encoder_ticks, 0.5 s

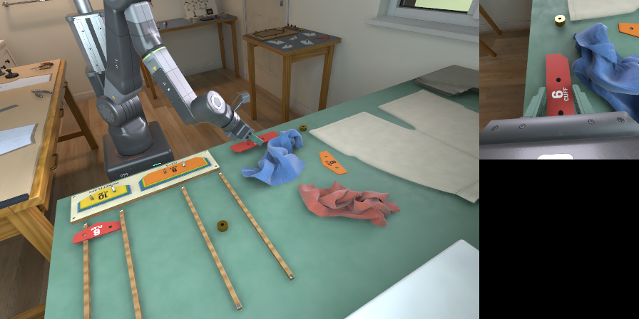R joints -35 37 112 -96 -34 -131, 392 395 808, -2 67 -74, 100 3 0, 45. Torso joints 324. Base. Camera 1059 56 1302, -73 30 -61, 43 90 -8
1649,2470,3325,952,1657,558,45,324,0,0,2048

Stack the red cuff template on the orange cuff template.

1580,2329,3371,1043,1833,739,37,324,0,0,2048
